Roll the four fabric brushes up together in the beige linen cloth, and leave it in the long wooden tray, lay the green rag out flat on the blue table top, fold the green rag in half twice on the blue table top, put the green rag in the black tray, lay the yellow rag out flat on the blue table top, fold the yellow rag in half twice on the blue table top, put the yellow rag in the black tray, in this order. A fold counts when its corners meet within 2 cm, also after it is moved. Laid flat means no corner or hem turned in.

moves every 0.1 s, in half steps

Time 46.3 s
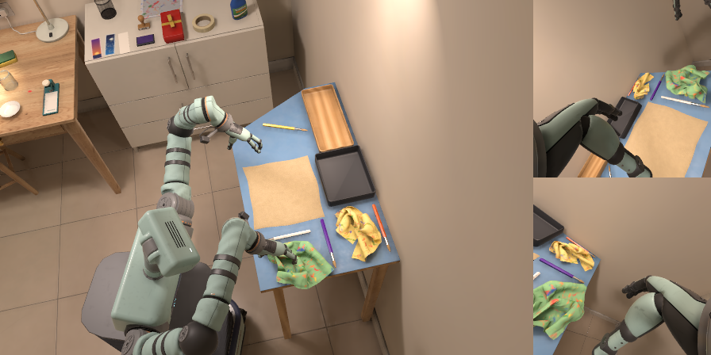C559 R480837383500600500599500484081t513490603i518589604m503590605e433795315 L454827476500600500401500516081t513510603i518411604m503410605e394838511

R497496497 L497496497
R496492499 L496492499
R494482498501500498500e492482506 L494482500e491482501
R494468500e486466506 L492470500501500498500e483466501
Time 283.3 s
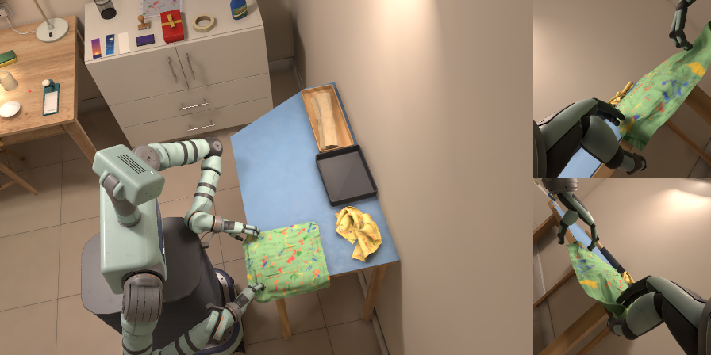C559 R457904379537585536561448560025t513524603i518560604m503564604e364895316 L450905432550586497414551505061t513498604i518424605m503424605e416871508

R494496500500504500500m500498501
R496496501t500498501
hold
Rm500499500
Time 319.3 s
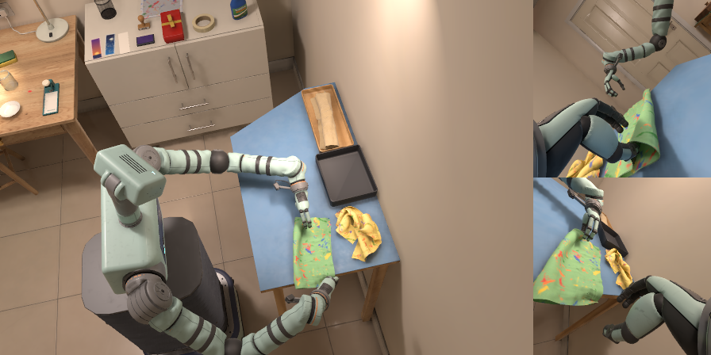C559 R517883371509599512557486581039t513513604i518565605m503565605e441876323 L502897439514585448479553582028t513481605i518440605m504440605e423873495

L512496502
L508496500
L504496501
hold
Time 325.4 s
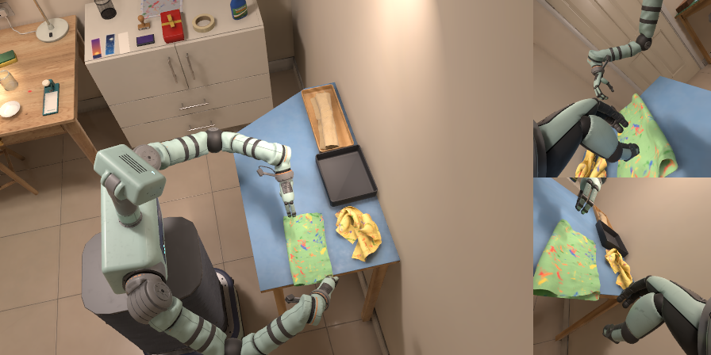C559 R517882371509599512557486581039t513513604i518565605m503565605e441876323 L488881444507597475476526594029t512482605i518440605m504440605e421861511

L506486473520500504500
L502490486
L499494497502500501500
hold
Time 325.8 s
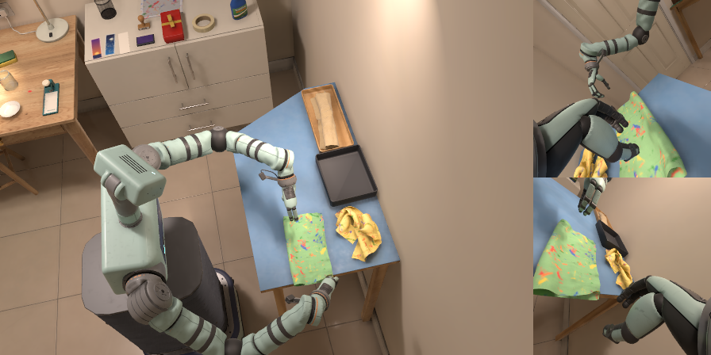C559 R517883371509599512557485581039t513513604i518565605m503565605e441876323 L490878440504599487475514596029t512482605i518440605m504440605e426856508

hold
L496498499
R494496500 L494498500 B501499500
R489496501 L489498501 B503499500
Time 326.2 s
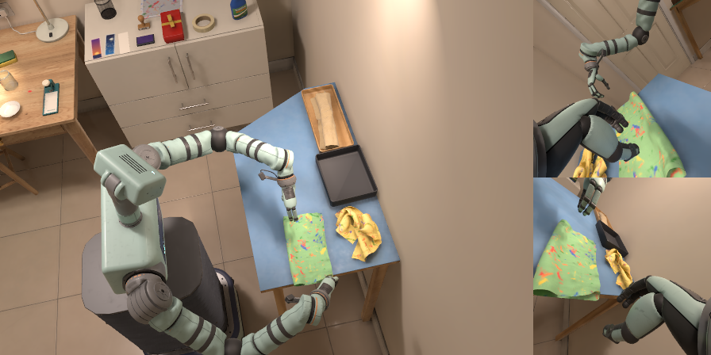C559 R516882371509599512557485581039t513513604i518565605m503565605e441876323 L489879440504599487475514596029t512482605i518440605m504440605e426856508

R487498502 L487496502 B506498500
R484498503e495508503 L484498503 B508498500
R480498504e493510502 L480498504 B509497500
R475498505 L475498505 B511496499
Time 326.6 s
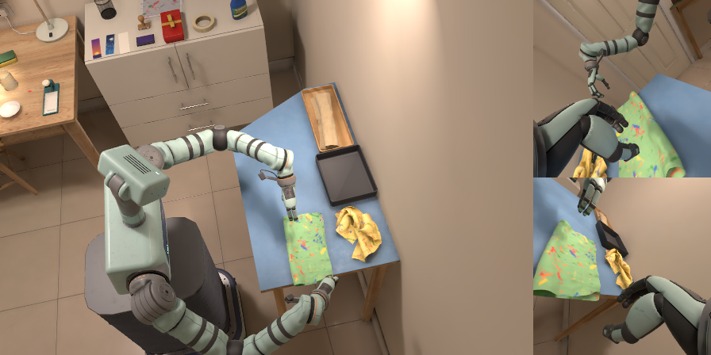C559 R516883372509599512557485581039t513513604i518565605m503565605e443878322 L489879440504599487475514596029t512482605i518440605m504440605e427857510

R470496503500498500500 L470496503 B513496499
R470496503 L470496503 B514496500
R469498505 L469498505 B514495500
R469498505 L469498505 B514495500
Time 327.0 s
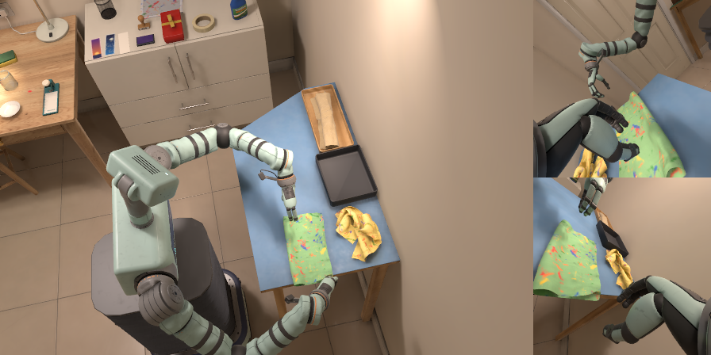C559 R516882371509599512556485581039t513513604i518565605m503565605e445880318 L489879440504599487475514596029t512482605i518440605m504440605e430858513

R469496505 L467496504 B514495500
R469496505 L469496505 B514495499
R472498504 L474498504 B513496499
R476498503e489508501 L474498504 B511497500
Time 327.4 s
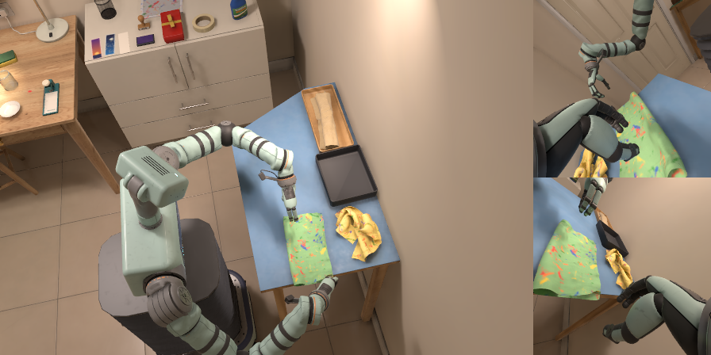C559 R516882371509599512557485581039t513513604i518565605m503565605e448882315 L489878440505599487475514596029t512482605i518440605m504440605e433858516

R478496504 L475498505 B510497500
R480494504 L480496504 B508497500
R485496502 L487496502 B506498500
R489498501 L489498501 B504499500
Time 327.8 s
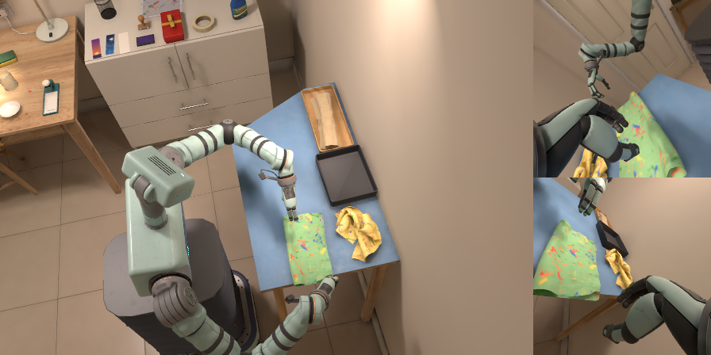C559 R516882371509599512556486581039t513513604i518565605m503565605e450883314 L490878440504599487475514596029t512482605i518440605m504440605e434858518

hold
hold
hold
L498496499
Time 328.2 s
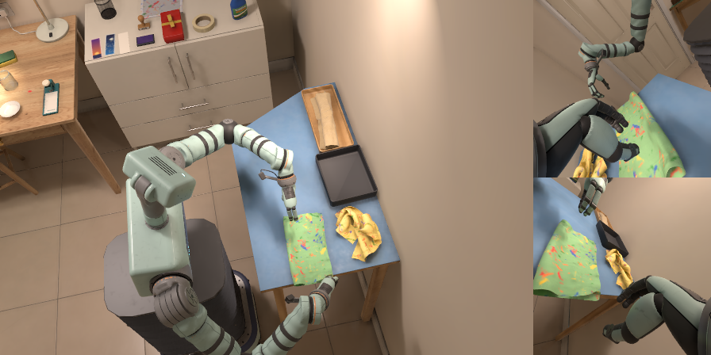C559 R516882371509599512556486581039t513513604i518565605m503565605e450883314 L489879440504599486475514596029t512482605i518440605m504440605e434858518

hold
hold
hold
hold
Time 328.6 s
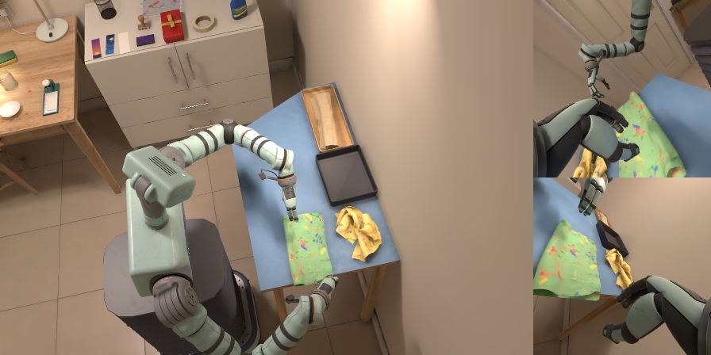C559 R516883371508599512556486581039t513513604i518565605m503565605e450883314 L489879440504599486475514596029t512482605i518440605m504440605e434858518

R498498499503496497500i500501500m500501500 L499498489504500501500t500504500i500496500m500495500
R500502500508490496500 L500498475508500502500t500510500i500490500m500490500
R502506501510486495500 L501498465510500501500t500514500i500486500m500486500
R503508503513482492500 L502500459512502502500
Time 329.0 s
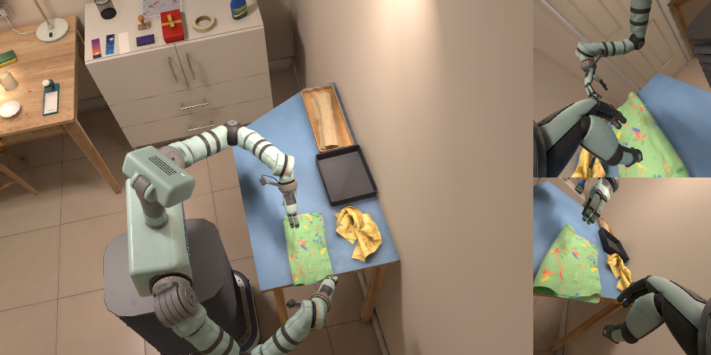C559 R517884372510598517550480584040t513513604i518566605m503566605e449884315 L490879436503600491475509596045t512489605i518432605m504432606e439856515

R503510503515480492500 L504500455513502504500
R503512505515480492500 L502500453513500504500
R505512506515480492500 L503500451513500504500
R504512508515480492500 L500502452516500503500
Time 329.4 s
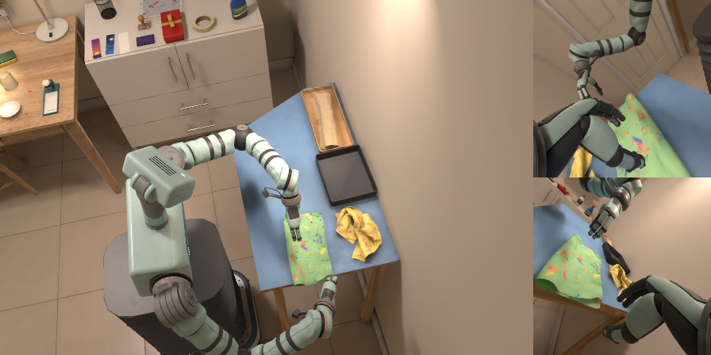C559 R518887373512594532533466588040t513513604i518566605m503566605e447887318 L491880424499600504476496597057t512496605i518426605m504426605e448852506

R502514507516480495500 L500502452514500502500
R502516507516480495500 L502502453514502502500
R504516508516480495500 L502502453514502502500
R503516509516480497500 L500504452514500502500
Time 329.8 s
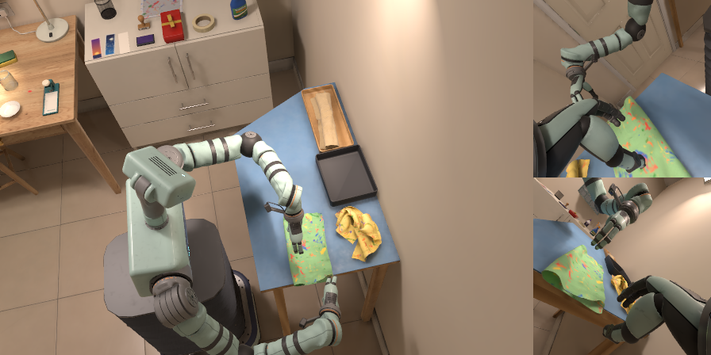C559 R520891375510589545518454587040t513513604i518566605m503566605e447889321 L492881414496599515477485596058t512496605i518426605m504426605e456848495

R503516511518480497500e513504527 L500504452514500502500
R503518511518480497500 L500504454514502502500
R502520513518482497500 L500504454514502502500
R502520515517482499500 L500504454514500502500
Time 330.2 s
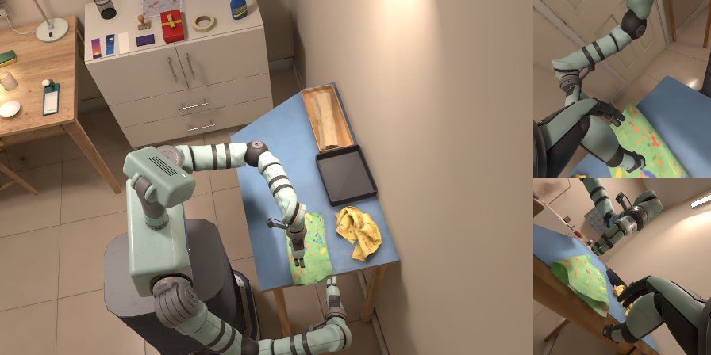C559 R520896378503581559505441581040t513513604i518566605m503566605e450889326 L492883403494596527479473594058t512496605i518426605m504426605e461843481

R503522518517480499500 L500506454512500502500
R503524518515480498500 L500506454512502502500
R501524517515482500500 L499506458511502504500
R501522517514484502500 L499506464512500502500
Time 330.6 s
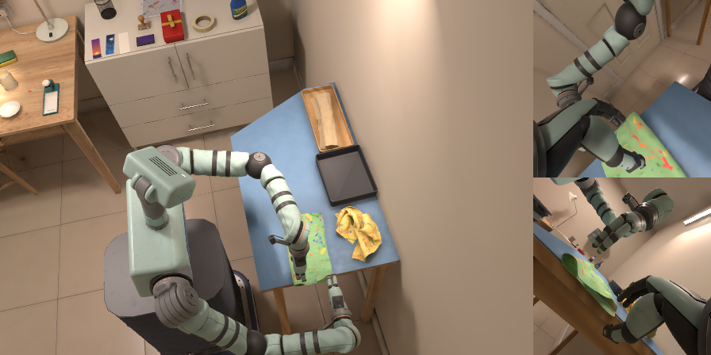C559 R521902382494573568493431572040t513513604i518566605m503566605e455887331 L493885393492593536480463591058t512496605i518426605m504426605e464840467

R500516515510488501500 L498504472508500500500
R498510512506492500500 L498502480506500500500
R498504508 L497500491
R499498504500498500500 L497498497
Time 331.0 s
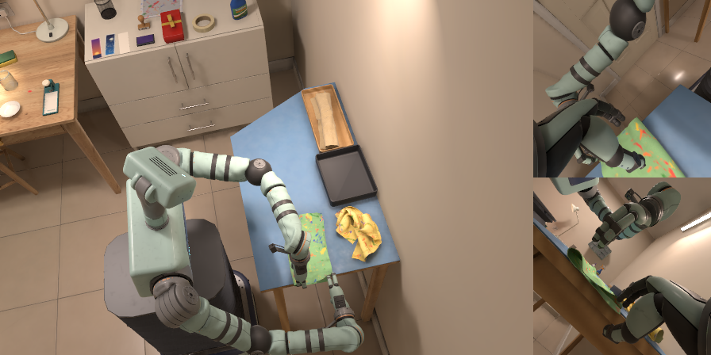C559 R521904384490569571490428569040t513513604i518566605m503566605e459885334 L493886389491591540480459589058t512496605i518426605m504426605e464838460

R497496501
hold
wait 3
L499496504
hold
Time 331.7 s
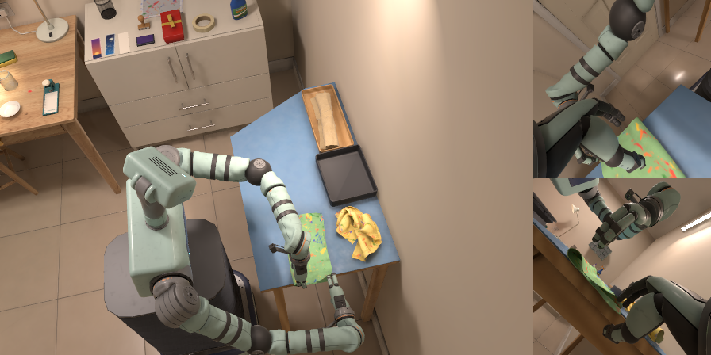C559 R521904384489570571490428569040t513513604i518566605m503566605e459884334 L493886389491591540480459589058t512496605i518426605m504426605e464839460

hold
L497498501
hold
R496492501t500495500i500504500m500504500 L496498499502500501500t500504500i500496500m500496500
R490488497 L495502494508500502500
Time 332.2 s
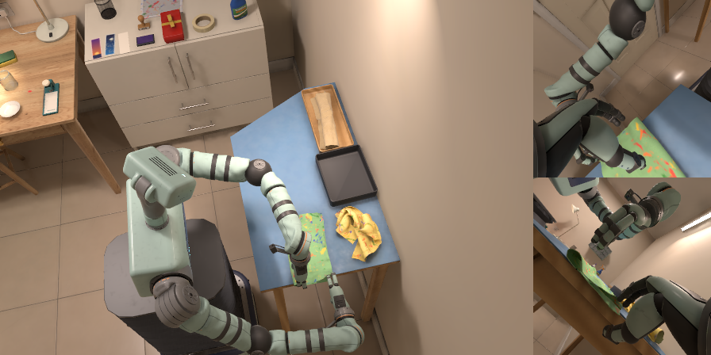C559 R521904384489570571490428569044t513511604i518568605m503568605e459885334 L493886389491591541480458588061t512498605i518424605m504424606e464838459

R488486498 L497508489512500502500
R489490503 L497512484516500503500
R490494512 L496518486514500502500
R491498522 L497520489510500501500
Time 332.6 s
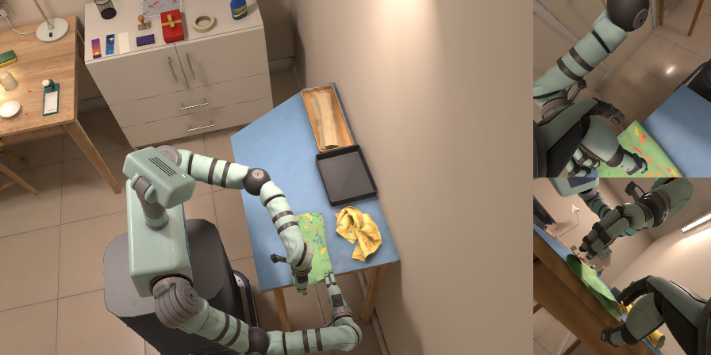C559 R519903384489570571490428569049t512509604i518570605m503570605e457886334 L493890387489586550481449584065t512500605i518422605m504422605e463838450

R492502525 L497524491
R493508521 L497528491e492508479
R493510515 L498526493e495502484
R495508509 L497520495e497500489
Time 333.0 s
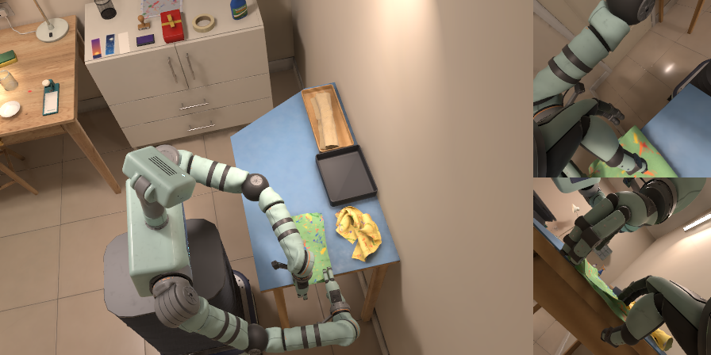C559 R518905389489570571490428569049t512508604i518570605m503570605e456887336 L493896384488585552481447583065t512500605i518422605m504422605e462839445

R496506505 L496512499e500502494
L497502501
hold
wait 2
R497498501 L497500501
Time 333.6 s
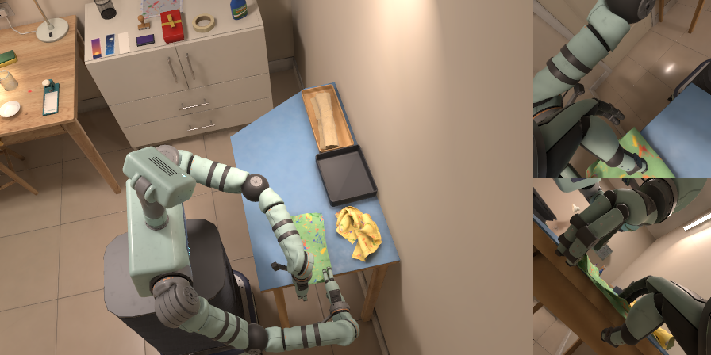C559 R518906389489570571490428569049t512508604i518570605m503570605e456887337 L493898384489585551481447583065t512500605i518422605m504422605e462839445

R497502501 L497502501e500496494
R497502501 L497502503e502492494
R498502499 L497502503500500500500e499494496
L497504503e500496494
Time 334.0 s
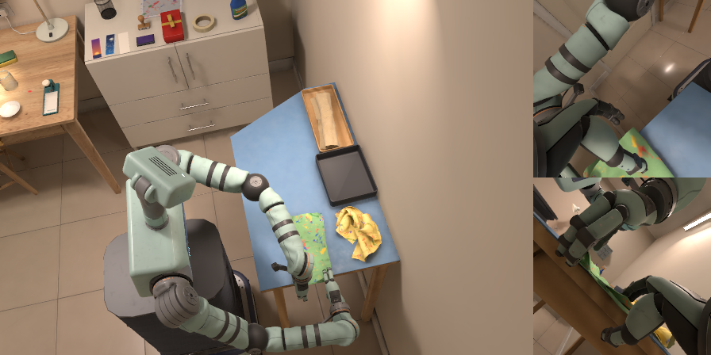C559 R518907389489569571490428569049t512508604i518570605m503570605e456887337 L493899384489585552481447583065t512500605i518422605m504422605e462837445

R499498497 L497506501e500498494
R500498494 L497506501e500498494
R499496491 L497504501e499496496
R498496493m501499500 L497502501e499496496
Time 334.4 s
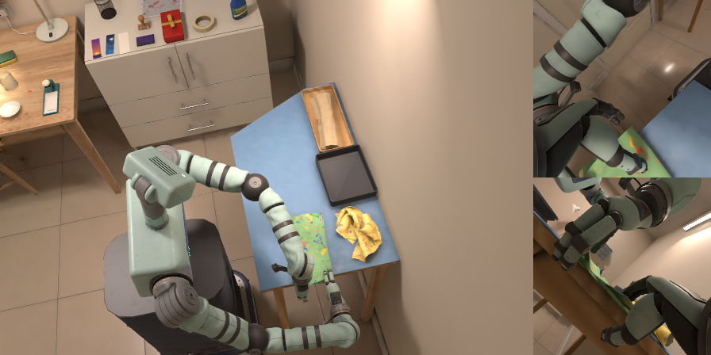C559 R518907388489569571490428569050t512508604i518570605m503571605e457887336 L493901384489585552482447583065t512500605i518422605m504422605e462836444

R499496496 L497502503e499496496
Rm501499501
hold
hold
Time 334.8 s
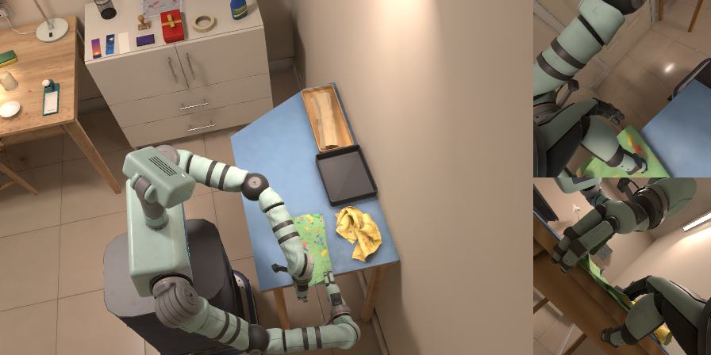C559 R519907387489569571490428569050t513508604i518570605m504571606e457887336 L493902384489585552482447583065t512500605i518422605m504422605e462835444

Rm500498500
hold
L497498503
Rm499498499 L498498508
L496500513
L495500517
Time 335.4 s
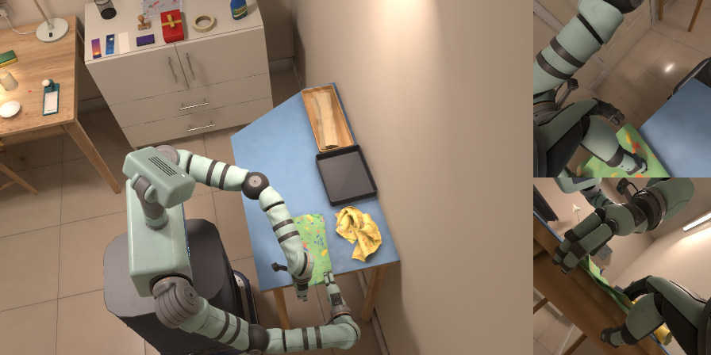C559 R519907387489569571490428569050t513508604i518570605m503570605e457887336 L493902385489585552481447583065t512500605i518422605m504422605e462835445

L494498519
L494498519
L494496519
Rm500499500 L495494517
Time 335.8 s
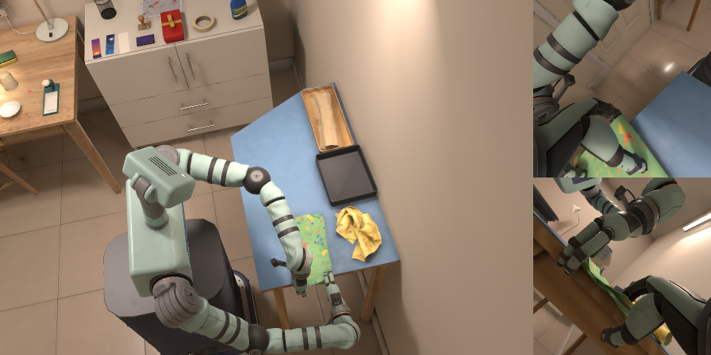C559 R519907387489569571490428569050t513508604i518570605m503570605e457887336 L492902389489585552481447583065t512500605i518422605m504422605e463835450

L496492511
L498486508
L496484505
L497486503
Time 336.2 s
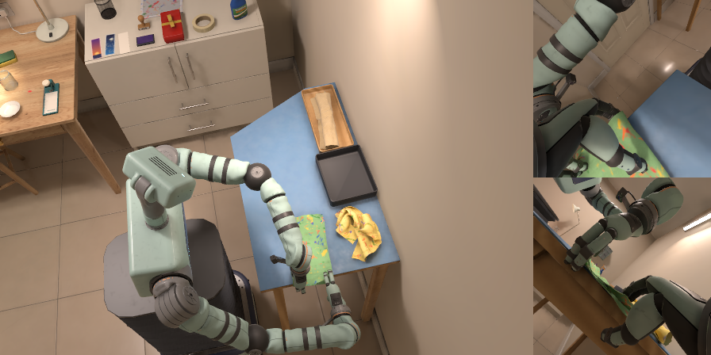C559 R519907387489569571490428569050t513508604i518570605m503570605e457887336 L492900391489585552482447583065t512500605i518422605m504422605e464834452

L497490503
hold
hold
L498494499t500501500i500501500m500501500
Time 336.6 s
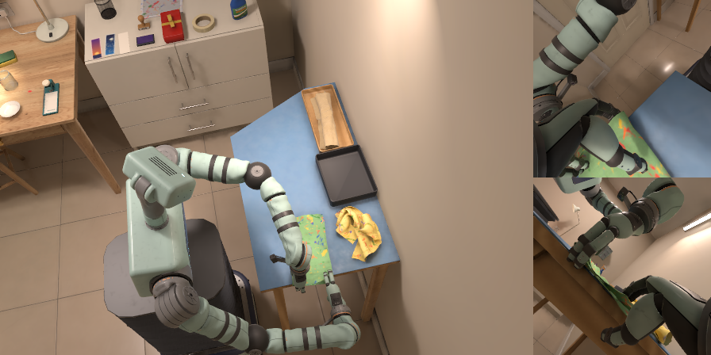C559 R519907387489569571490428569050t513508604i518570605m503570605e457887336 L491899391489585552482447583066t512500605i518422605m504422605e464833453

L499494497t500497500i500505500m500505500
Rm501499500 L499494497
L499494497i500505500m500505500
L498494499t500497500i500505500m500505500
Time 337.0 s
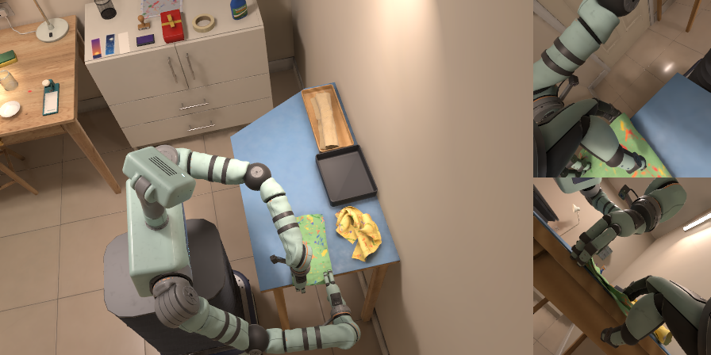C559 R519907387489569571490428569050t513508604i518570605m504570605e457887336 L492899390489585552482447583057t512497605i518427605m504427605e464833452

Rm500499501 L498494499t500497500i500505500m500505500
L499494497i500505500m500505500
L499496497t500497500i500505500m500505500
L499496497t500497500i500505500m500505500
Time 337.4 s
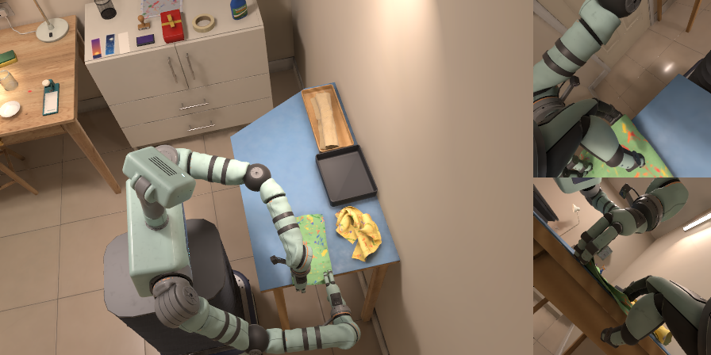C559 R519907387489569571490428569050t513508604i518570605m504570606e457887336 L492898389489585552482447583048t512494605i518433605m504433606e464833451

L499496497t500497500i500505500m500505500
Rm500499499 L499498497t500497500i500505500m500506500
L499498497t500496500i500505500m500505500
L499498497i500505500m500506500
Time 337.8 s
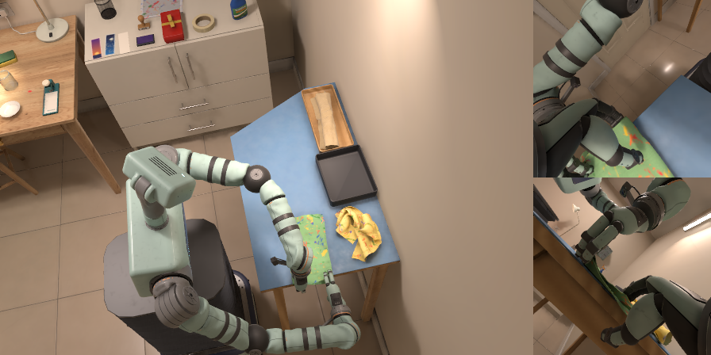C559 R519907387489569571490428569050t513508604i518570605m504570605e457887336 L492898388489585552482447583039t512491605i518439605m504440606e463833450

Lt500496500i500505500m500506500
L496498499t500495500i500505500m500506500
Rm499499500 L497498497t500495500i500505500m500506500
L499498497t500494500i500505500m500506500
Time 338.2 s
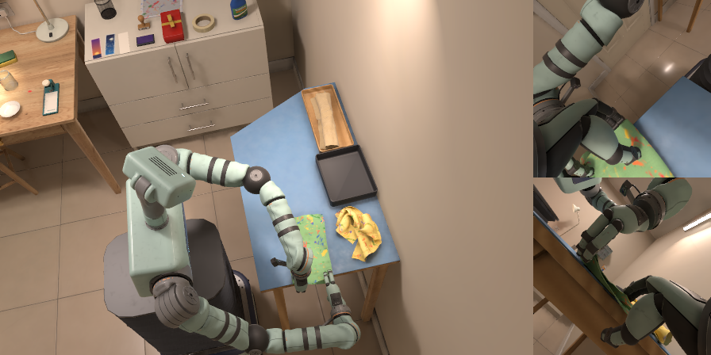C559 R519907387489569571490428569050t513508604i518570605m503570605e457887336 L492899388489585552481447583027t512486605i517445605m504447606e463833449

L499500497t500494500i500505500m500506500
L499500497t500494500i500505500m500506500
Lt500493500i500505500m500506500
L498498499t500493500i500505500m500506500
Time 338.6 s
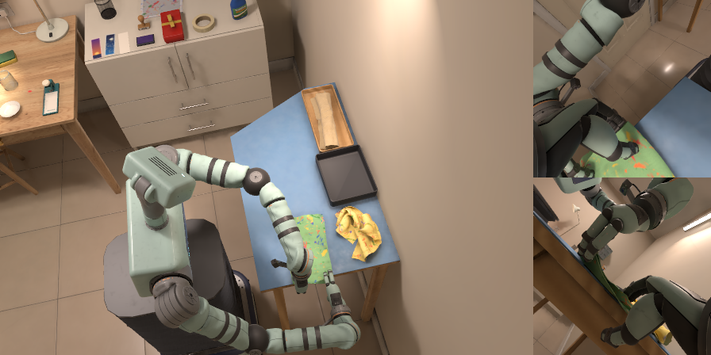C559 R519907387489569571490428569050t513508604i518570605m503570605e457887336 L492899387489585552482447583015t513480605i517450605m504453606e463834448

L499500497t500493500i500506500m500506500
L499502497t500493500i500506500m500506500
Rm501500500 Lt500493499i500506499m500506499
L497498501t500493499i500506498
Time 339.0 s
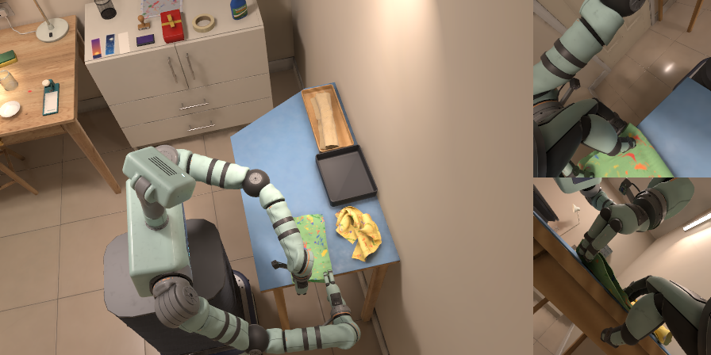C559 R519907387489569571490428569050t513508604i518570605m503570605e457887336 L493900386489585552482447583001t513472605i518457606m504460606e463834447

Lt500493499i500505498
Rm500499500 Li500504499
Lt501494498i500502499
Lt501490496i499505498m500505497
Lt501487496i499508497m500506497
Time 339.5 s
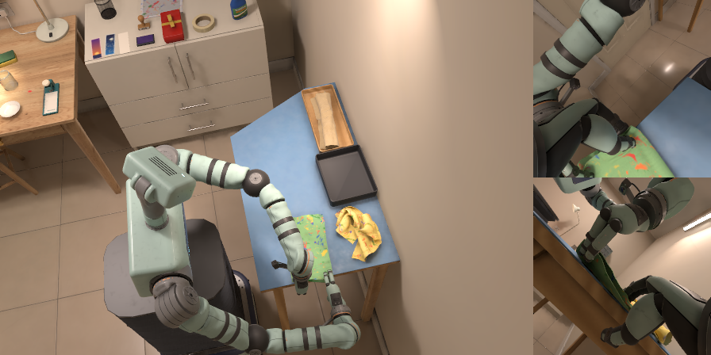C559 R519907387489569571490428569050t513508604i518570605m504570605e457887336 L493900386489585552482447583000t512472605i518460605m504460606e463834447

hold
hold
hold
R497492503 Lt501486496
R496488505m500499501
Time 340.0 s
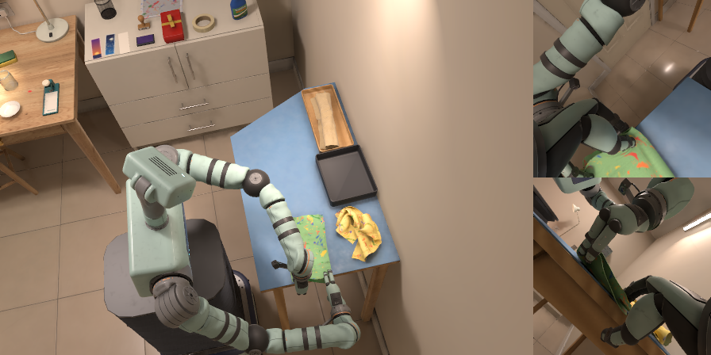C559 R519907387489569571490428569050t513508604i518570605m504570605e457887336 L493900386489585552482447583000t513471605i518459605m503461606e463834447

R497486510
R496484513m500501500
R497484518
R496486520
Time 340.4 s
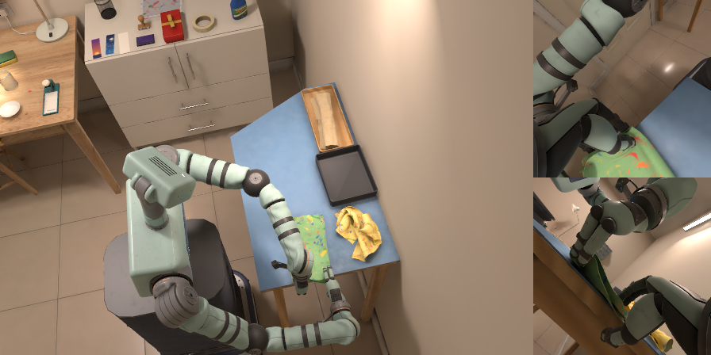C559 R518904390489570571490428569050t513508604i518570605m504571605e456887336 L493900386489585552482447583000t513471605i518459605m503461606e463834447

R496484520
R495482517
R496480511
R496480505
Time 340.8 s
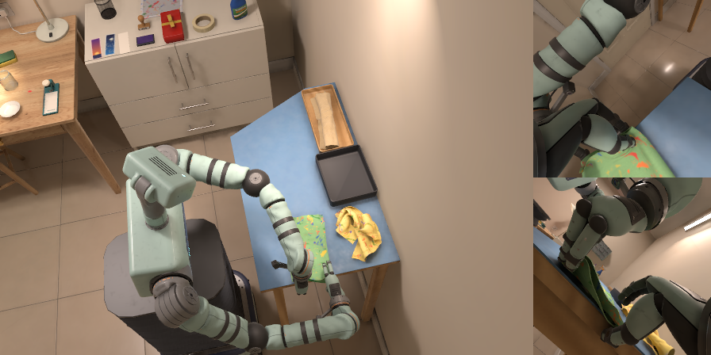C559 R518901393489570571490428569050t513508604i518570605m504571605e456887337 L493900386489585552482447583000t513471605i518459605m503461606e463834447

R497482501
R498486499
R497490501
hold
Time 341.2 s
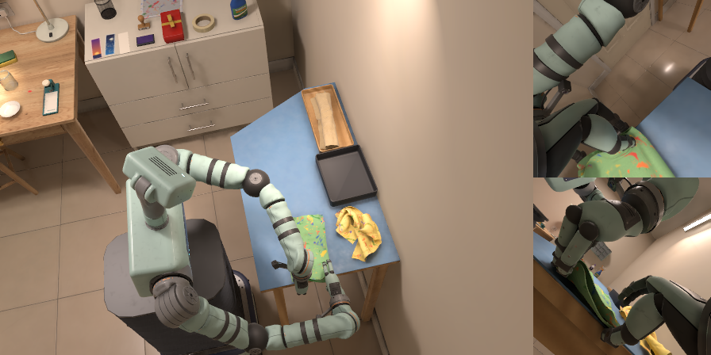C559 R518899393489570571490428569050t513508604i518570605m504571605e456887337 L493900386489585552482447583000t513471605i518459605m503461606e463834447

hold
hold
R498498499t500505500i500495500m500495500
R499498497
R499496497t500505500i500495500m500495500
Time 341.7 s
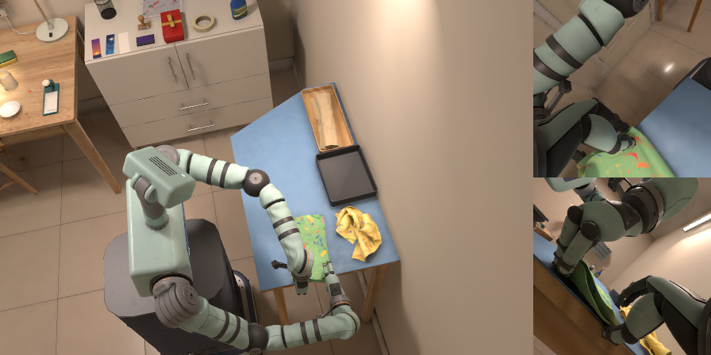C559 R518899392489570571490428569042t513512604i518566605m504567605e456887337 L493900386489585552482447583000t513471605i518459605m503461606e463834447

R497496497t500504500i500495500m500495500
R497498497t500504500i500495500m500495500
R499498497t500504500i500495500m500495500
R499498497t500504500i500495500m500495500
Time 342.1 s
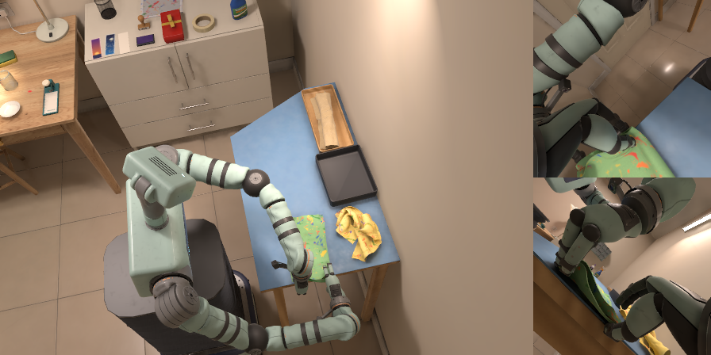C559 R518899391489569571490428569032t513516604i518560605m504561605e456887336 L493900386489585552482447583000t513471605i518459605m503461606e463834447

R499498497t500504500i500495500m500495500
R497498497t500504500i500495500m500495500
R497498497t500504500i500495500m500495500
Rt500504500i500495500m500495500
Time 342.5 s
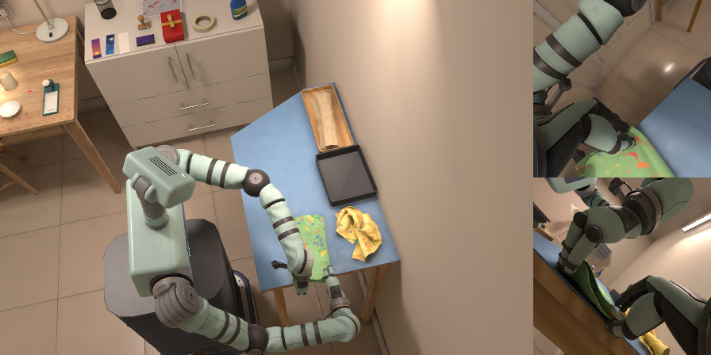C559 R518899391489569571490428569022t513520604i518555605m504555605e456887336 L493900386489585552482447583000t513471605i518459605m503461606e463834447

R498498499t500504500i500495500m500495500
R499500497t500505500i500494500m500495500
R499500497t500505500i500494500m500495500
R498500499t500505500i500494500m500495500
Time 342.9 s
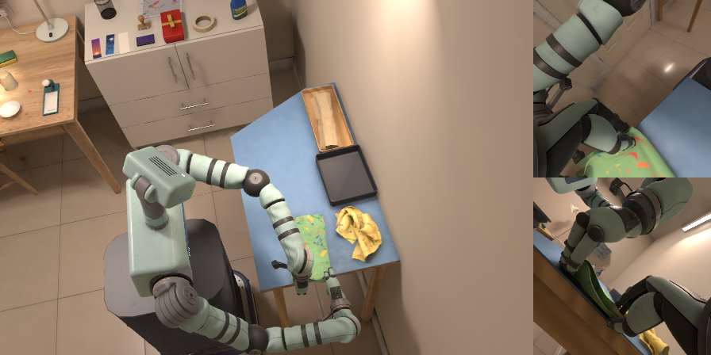C559 R519900390489569571490428569011t513525605i518548606m504549606e457887336 L493900386489585552482447583000t513471605i518459605m503461606e463834447

R498500499t500505500i500494500m500494500
R498500499t500505500i500494500m500494500
R496500499t500505500i500493499m500494500
Rt500505500i500493498m500494500
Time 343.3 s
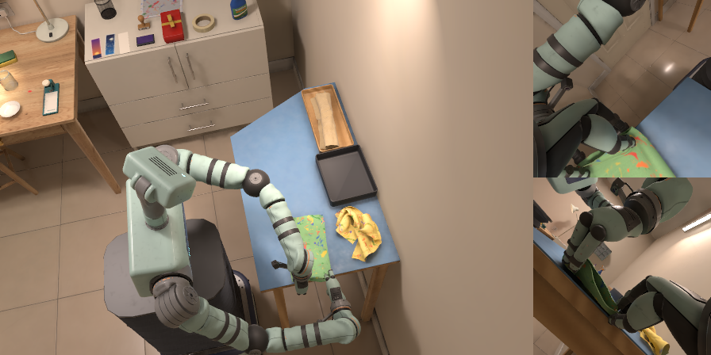C559 R519901389489569571490428569002t513529605i518543606m504544606e457887335 L493900386489585552482447583000t513471605i518459605m503461606e463834447

Rt500506499m500494499
Rt500505499i499496499m500498499
Rt500511497i498493497m500496498
Rt501515495i498490496m500495497
hold
